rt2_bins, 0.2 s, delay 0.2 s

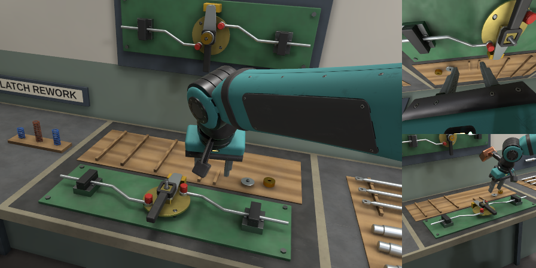R 427 281 97, 44 7 -90, -15 99 0, 49. Camera -164 187 480, 87 18 -45, 23 -97 5

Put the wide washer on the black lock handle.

0 150 107 117 127 130 139 141
